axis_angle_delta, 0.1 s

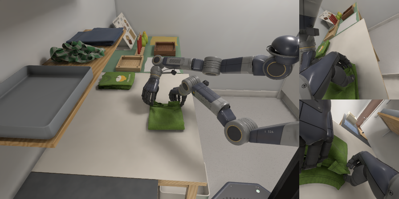R 625 -329 840, 6 17 -98, 26 95 18, 25, tips 15 27 124, 21 66 125, 4 67 125, -13 67 122, -28 69 109. L 470 -335 840, 2 -6 -100, -39 92 -7, 25, tips 15 -27 124, 21 -67 125, 4 -67 125, -13 -68 121, -28 -70 109. Base. Camera 545 588 1505, 9 -81 -57, -100 -9 -2

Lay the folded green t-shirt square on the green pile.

right position: -0.1 -0.6 0.0; rotation: -0.92 0.30 0.25 2.6; gripper: 3.2; thumb: 0.0 -0.4 0.0; index: 0.0 0.5 0.0; middle: 0.0 0.4 0.0; ring: 0.0 0.4 0.0; little: 0.1 0.4 0.0
left position: 0.1 -0.6 0.1; rotation: -0.82 -0.45 -0.36 2.8; gripper: 3.3; thumb: 0.0 0.4 0.0; index: 0.0 -0.5 0.0; middle: 0.0 -0.3 0.0; ring: 0.0 -0.5 0.0; little: 0.0 -0.5 0.0
base: 0.0 0.0 0.0
